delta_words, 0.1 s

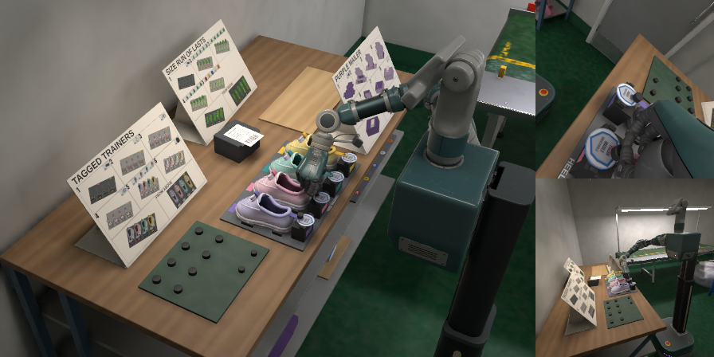R 144 1218 1368, -1 100 1, -47 0 -88, 0, tips 17 44 104, 19 53 106, 6 45 63, -10 42 56, -22 42 51. Base. Camera 2115, 0 65 76, 100 0 0

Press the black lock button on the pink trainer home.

R right 3 away 2 tipaway 0t506526477i507471476m500500500r500501499l501499500 B500500500
